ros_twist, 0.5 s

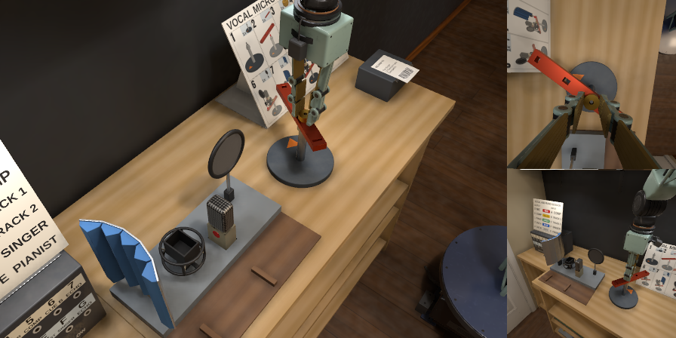R 755 179 997, 0 0 -100, -89 45 0, 30. Base. Camera 639 995 1711, 19 -64 -75, -96 -29 0

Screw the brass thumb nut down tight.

twist: {linear: {x: 0.000, y: 0.000, z: 0.000}, angular: {x: 0.00, y: 0.00, z: -0.06}}
gripper: {position: 0.042}
cmd_vel: {linear: {x: 0.000, y: 0.000}, angular: {z: 0.000}}
